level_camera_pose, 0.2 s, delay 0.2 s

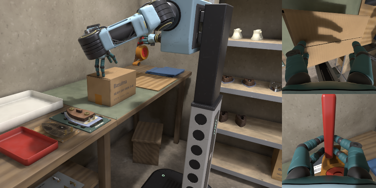R 13 160 1730, -78 15 60, 62 30 73, 15, tips 19 -16 129, 19 16 130, -19 15 130, -19 -16 130. L -184 272 1209, 20 91 36, 44 -42 79, 112, tips 19 65 131, 19 -65 131, -19 -65 131, -19 66 131. Base. Camera 472, 1 33 94, 100 -3 0
R503540682422515560562530573015t500500500i500500500m500500500r500500500 L454568552520591536544458579112t500500500i500500500m500500500r500500500 B500500500

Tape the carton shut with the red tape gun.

R503540682422515560562531573000t500522490i500464476m500466477r500537475 L455569559522590538544457579112t500501500i500502501m500502501 B492518499
